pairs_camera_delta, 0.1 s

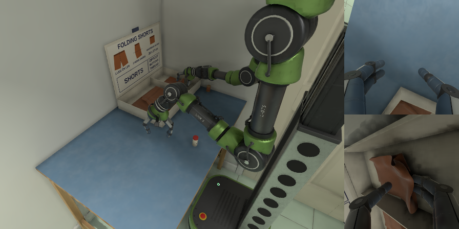R 62 -232 1477, -50 42 75, 69 72 6, 41, tips 0 -29 146, 12 29 147, -12 28 147. L -61 80 921, -2 77 64, -99 -9 7, 70, tips 0 45 146, 12 -43 147, -12 -43 147. Base. Camera 822, 2 -76 -65

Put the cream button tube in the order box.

R: position x=+1 y=+0 z=-1 grip=-1 thumb thumb_x=+0 thumb_y=+0 thumb_z=+0 index index_x=+0 index_y=+0 index_z=+0 middle middle_x=+0 middle_y=+0 middle_z=+0 | L: position x=+0 y=+0 z=+0 thumb thumb_x=+0 thumb_y=+0 thumb_z=+0 index index_x=+0 index_y=+0 index_z=+0 middle middle_x=+0 middle_y=+0 middle_z=+0 | base forward=+0 left=+0 turn_left=+0.0
